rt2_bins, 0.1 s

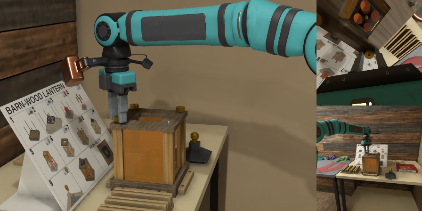R 729 -145 205, 0 0 -100, -87 49 0, 33. Camera 160 847 518, 40 -88 -24, -91 -41 -2

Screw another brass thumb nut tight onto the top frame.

0 128 128 128 128 128 170 178
